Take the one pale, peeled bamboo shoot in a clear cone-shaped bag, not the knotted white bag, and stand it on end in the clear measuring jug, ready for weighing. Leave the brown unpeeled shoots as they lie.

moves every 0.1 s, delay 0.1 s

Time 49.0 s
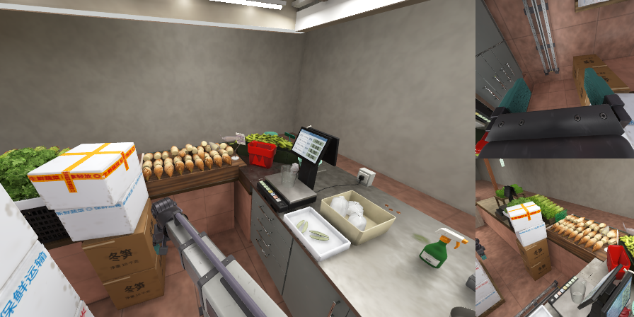C526 R434657369500600500407500464094e450608350 E478526

hold
R503500508500506501500
R508500521500514502500
R514500537500525502500
R521500549500533503500
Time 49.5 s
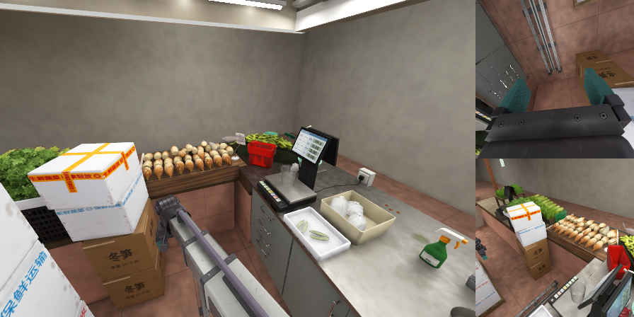C526 R436657374498600500403499475094e452608353 E478526

R526500555500538504500
R530500557500539504500
R533499556500539504500
R536499557500539504500
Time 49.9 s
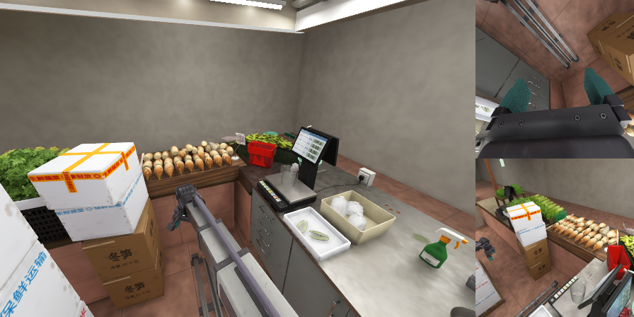C526 R446657395494600502404494526094e461608371 E478526

R539499555499539505500
R542499554499539505500
R545499553499539505500
R548499552499539505500
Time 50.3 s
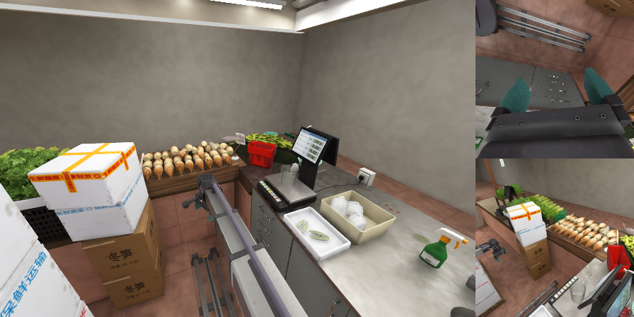C526 R462656417489599505431489572094e475608389 E478526

R550499550499539505500
R553499548499538505500
R555499545499537505500
R557499543499537505500
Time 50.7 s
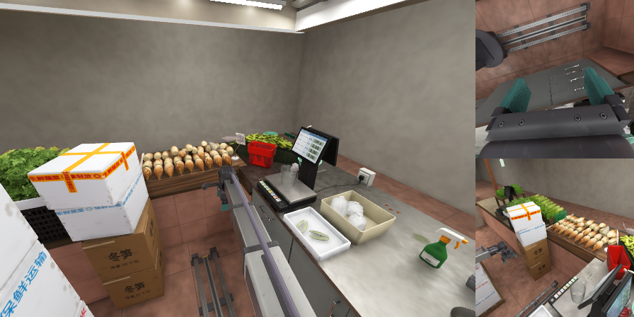C526 R483656436485598510478487597094e493608405 E478526

R559499541498536506500
R560499539498536506500
R561499536499535506500
R563498534499535506500
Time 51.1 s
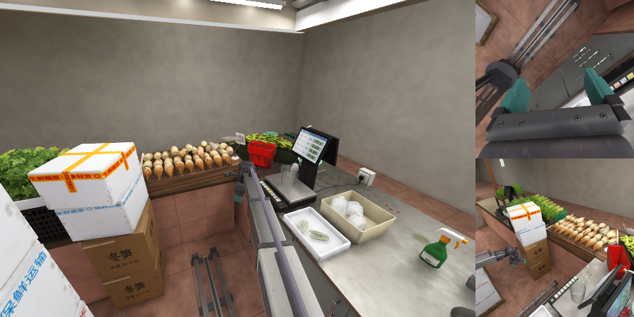C526 R506655452483597515528490596094e514608418 E478526

R565498531499534507500
R566498529498534507500
R559499524499530506500
R546499518499523504500
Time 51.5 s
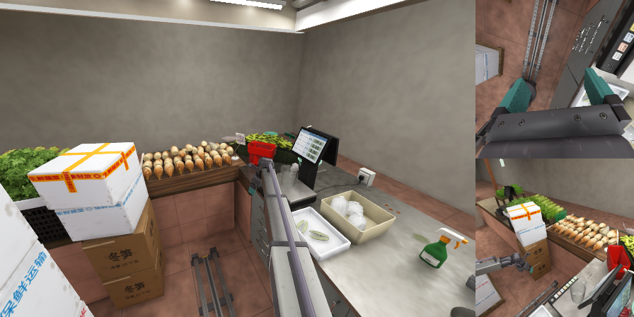C526 R531655464482596521569497573094e536608428 E478526

R528499510500514502500
R512500504500506501500
R503500501
hold
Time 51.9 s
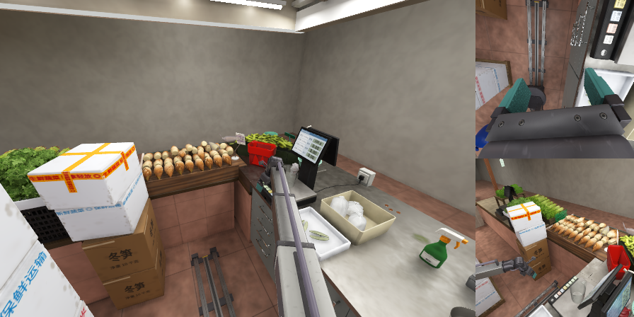C526 R542655467482596523580500560094e548608431 E478526

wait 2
B502500500
B506500500
B511500500
B516500500
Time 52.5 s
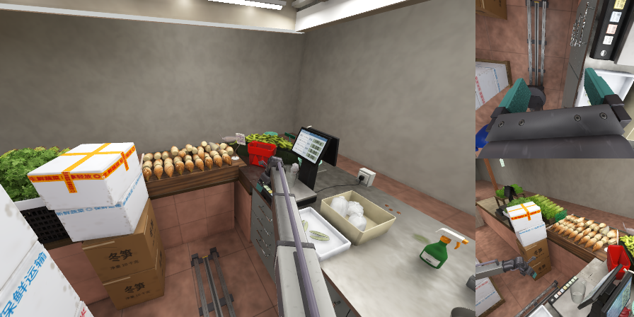C526 R541654467482596524580500560094e547608431 E478526

B520500500
B524500500
B528500500
B532500500
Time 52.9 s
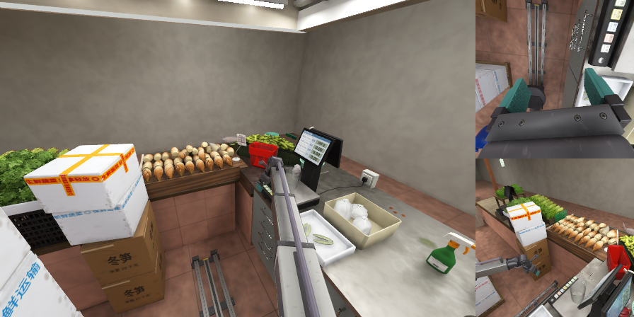C526 R541654467483596524580500560094e548608431 E478526

B536500500
B540500500
B544500500
B547500500
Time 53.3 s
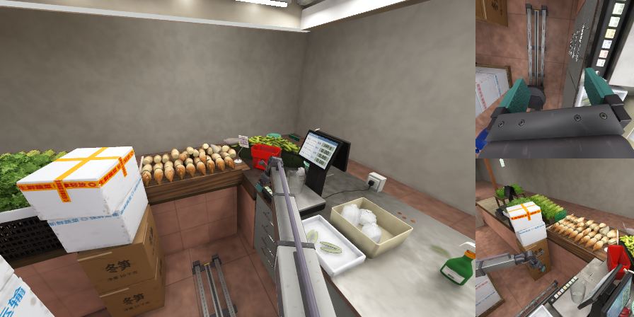C526 R541654467483596524580500560094e548608431 E478526

B551500500
B554500500
B557500500
B560500501
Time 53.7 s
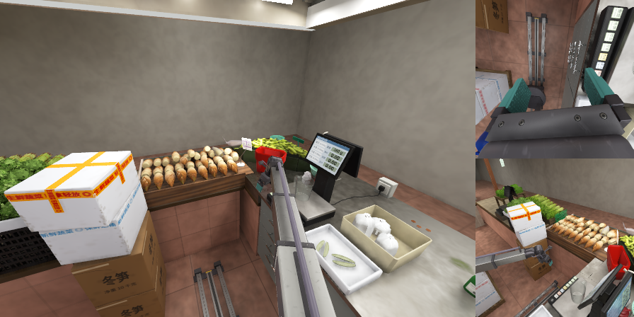C526 R541655467483596523580500560094e548608431 E478526

B562500501
B565499500
B566499500
B568500500
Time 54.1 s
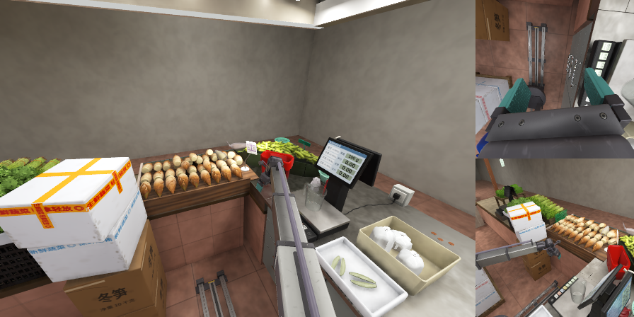C526 R542654467483596523580500560094e548608431 E478526

B571500500
B572500500
B574500500
B574500500
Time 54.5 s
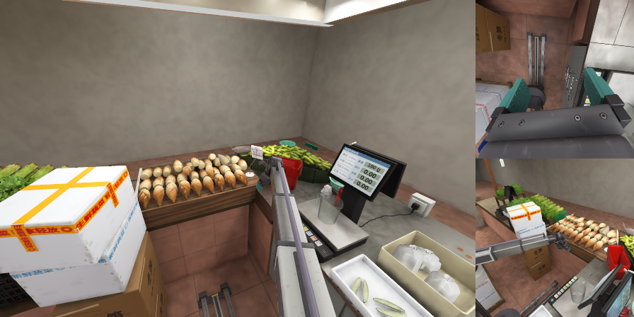C526 R541655467483596523580500560094e548608431 E478526

B576500500
B577499500
B577499500
B578500500
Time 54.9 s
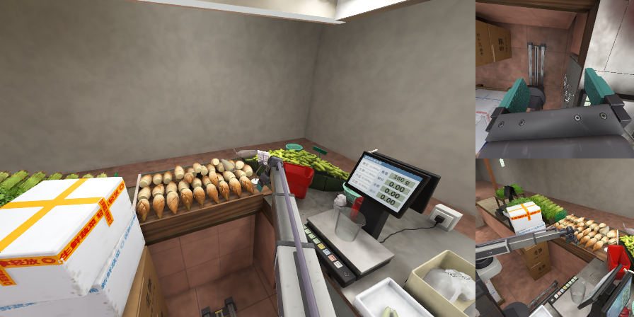C526 R542655467483596523580500560094e548608431 E478526

B576500501
B576500501
B575500500
B574499500
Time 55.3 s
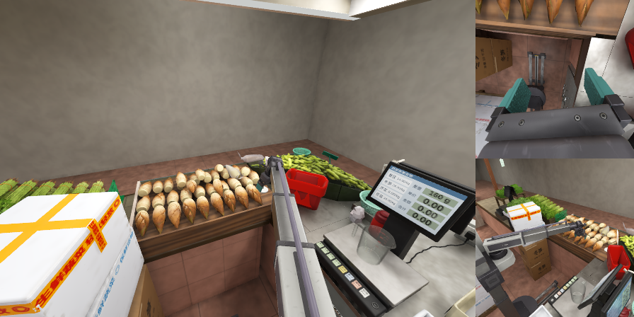C526 R541655467483596523580500560094e548608431 E478526

B573499500
B572500500
B571500500
B569500500
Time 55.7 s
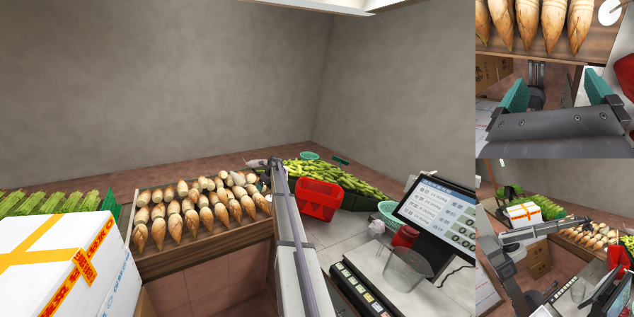C526 R541655467483596523580500560094e547608431 E478526

B566500500
B564499500
B562499500
B560500500
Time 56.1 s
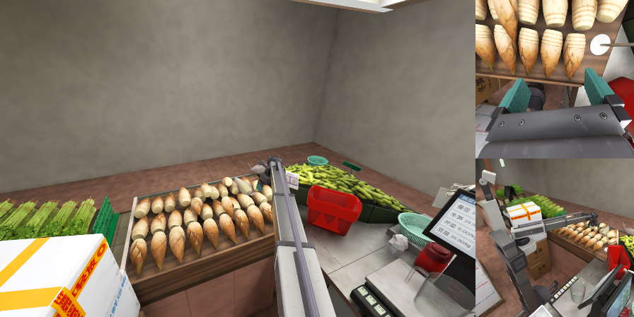C526 R542655467483596523580500560094e548608431 E478526

B556500500
B553500500
B550500500
B547500501
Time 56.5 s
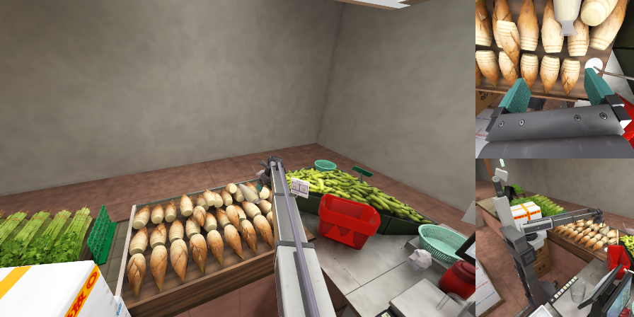C526 R541655467483596523580500560094e548608431 E478526

B543500501
B539499500
B535499500
B532500500
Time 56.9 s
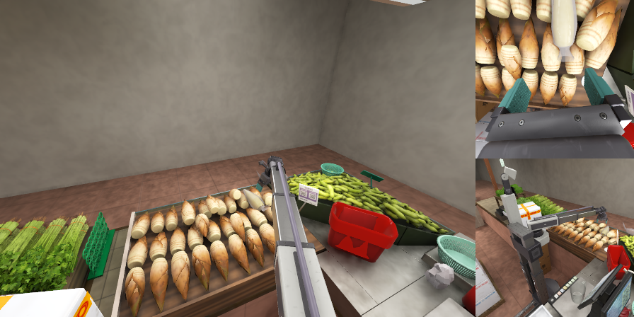C526 R542655467483596523580500560094e548608431 E478526

B527500500
B523500500
B519500500
B514500500
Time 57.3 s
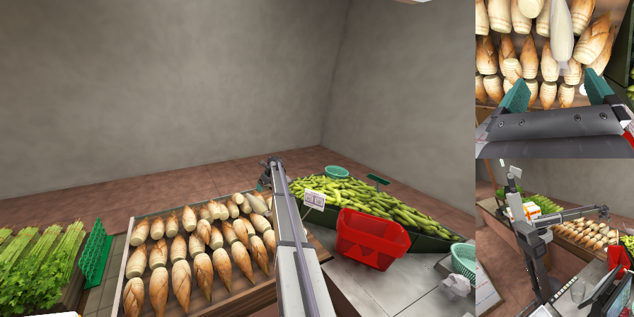C526 R542655467483596523580500560094e548608431 E478526

B510500500
B506500500
hold
hold
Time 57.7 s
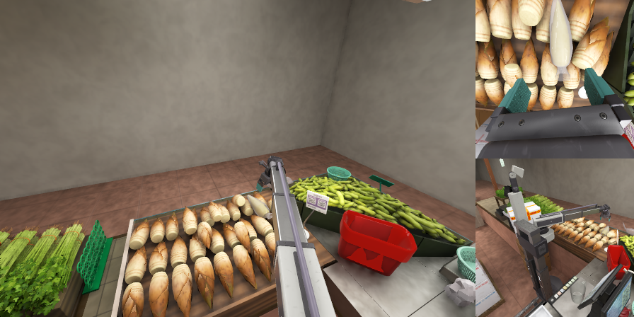C526 R541655467483596523580500560094e548608431 E478526

hold
E495503
E474512
E442528
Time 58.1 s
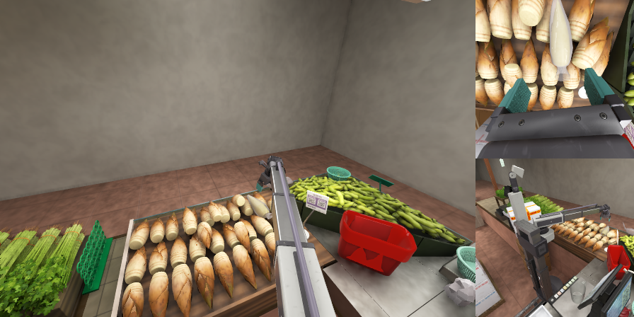C527 R541654467482596523580500560094e547608431 E478526

E408543
E386554
E381556
E396550
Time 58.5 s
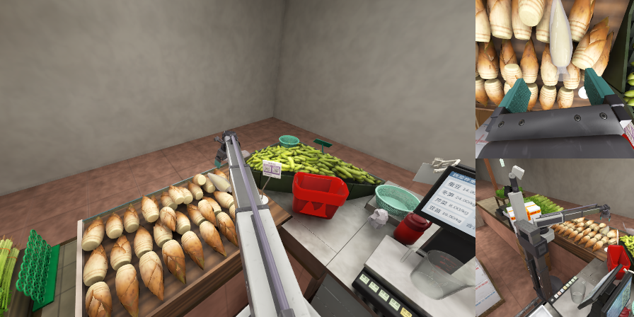C535 R462650470476596517557500582094e480604437 E460535

E428535
hold
hold
hold
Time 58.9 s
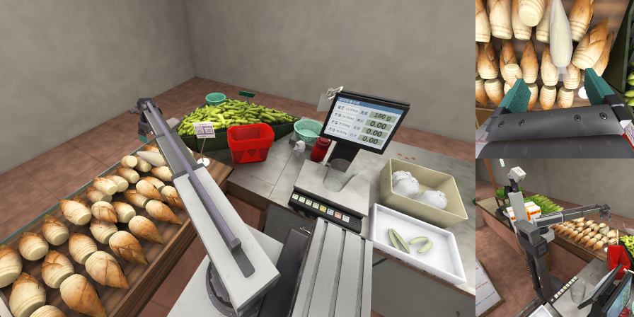C545 R377646443472596507524500597094e405599419 E439545

hold
hold
hold
R498500501
R488500507500501500500
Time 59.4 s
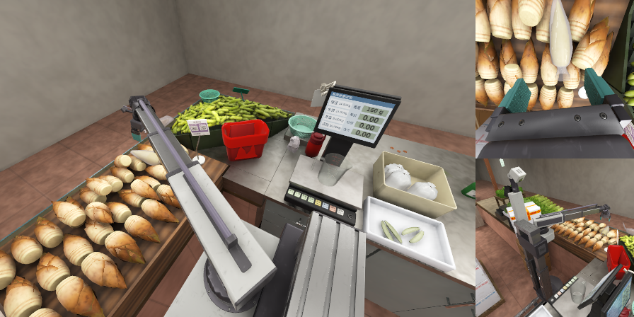C546 R373646441472596507522500597094e401599417 E438546

R476500514
R468500519500502500500
R469500519500502500500
R480500513
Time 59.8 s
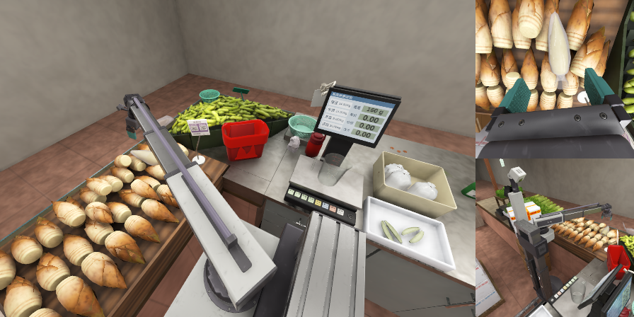C546 R364646447472596507524500597094e394599422 E438546

hold
R499500500
hold
hold
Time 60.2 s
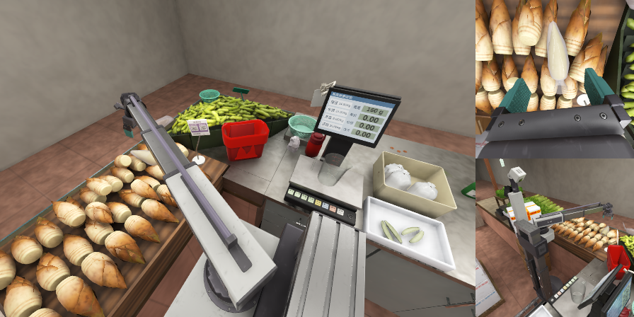C546 R360646449472596507525500597094e389599426 E438546

R500502500
R500506500e500506500
R500513500e500513500
R500520500e500519500
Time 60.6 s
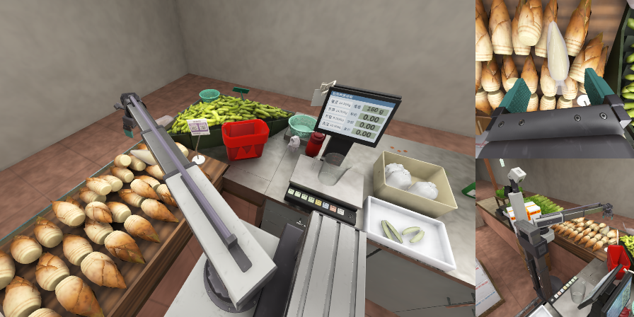C546 R360646449472596507525500597094e389599425 E438546

R500527500e499523500
R500532500e497524501
R500532500e497524500
R500530500e499524500
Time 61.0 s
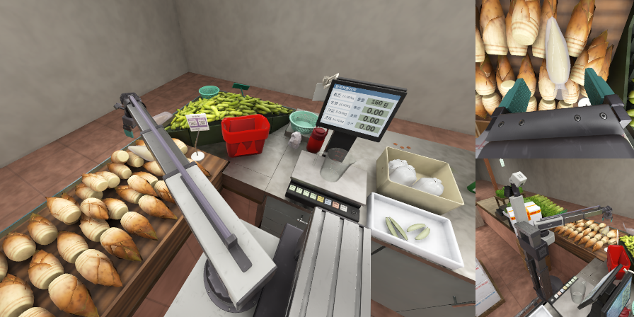C546 R361646449473596507525500597094e389598425 E438546

R500530500e500524500
R500531500e499524500
R500531500e499524500
R500530500e499524500
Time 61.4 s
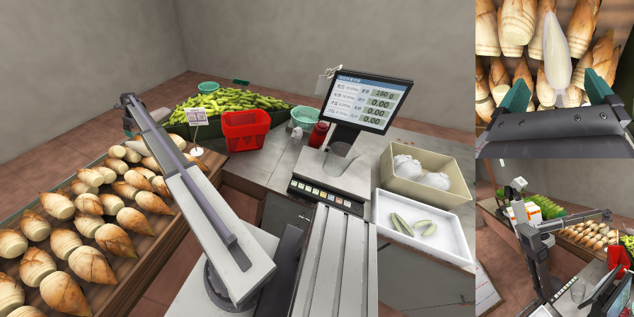C546 R361646449473596507525500597094e389598426 E438546

R500530500e500524500
R500530500e500524500
R500528500e500524500
R500523500e502524499
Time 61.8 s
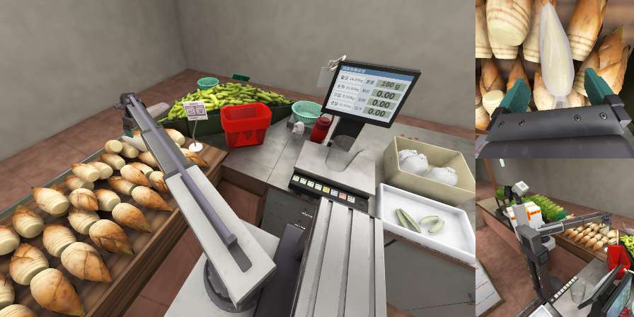C546 R360646449473596507525500597094e389598425 E438546

R500516500e501516500
hold
hold
hold
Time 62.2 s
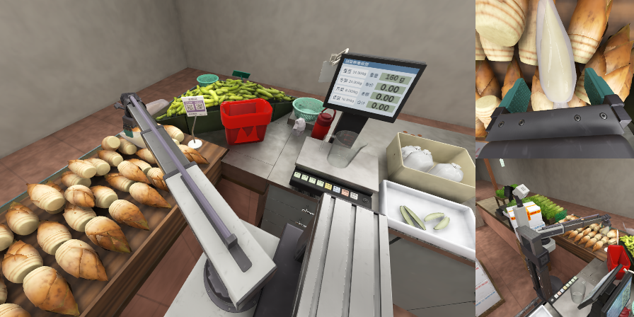C546 R360646449472596507525500597094e389599425 E438546

hold
R498500501500498500500
R497500501500497500500
R497500501500497500500
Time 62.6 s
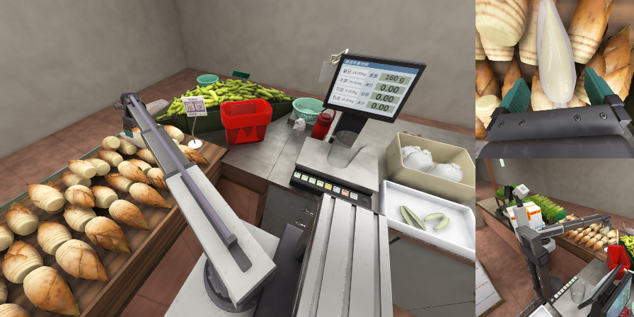C546 R360646449472596507523500597094e389599426 E438546

hold
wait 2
R500502500
R500508500e500508500
R500517500e499516500
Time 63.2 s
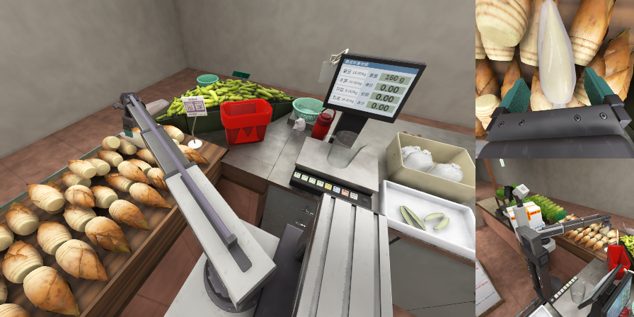C546 R360646449471596506522500598094e388599426 E438546

R500526500e499523500
R500530500e498525501
R500531500e498525501
R500530500e499525500
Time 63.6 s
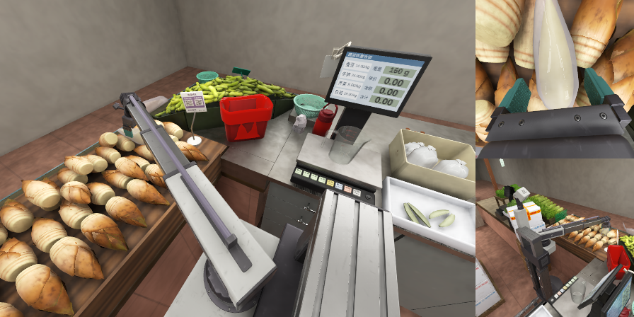C546 R360646449472596506522500598094e388599426 E438546

R500525500e501524500
R500516500e502517500
hold
hold
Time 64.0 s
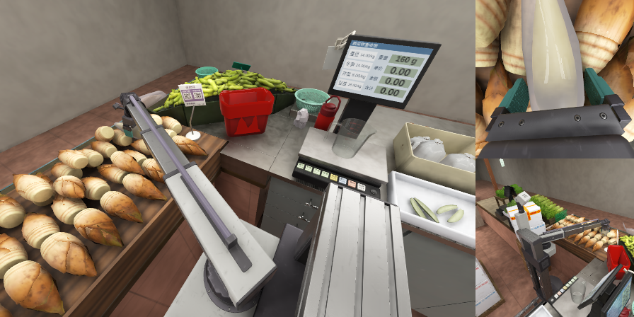C546 R360646449471596506522500598094e388599426 E438546

R500499500500500500493
hold
R500500500500500500493
hold
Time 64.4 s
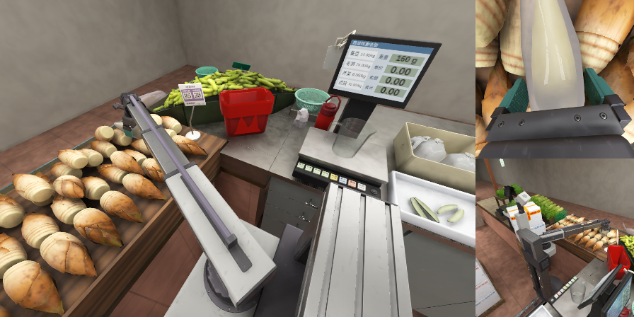C546 R360646449471596506522500598094e388599426 E438546

R500500500500500500493
R499500499500500500493
hold
hold
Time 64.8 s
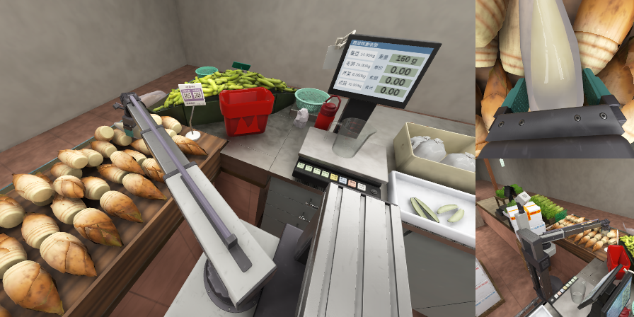C546 R360646450471596507522500598085e388599426 E438546

R500500498500500500493
hold
hold
R499500499499500500493
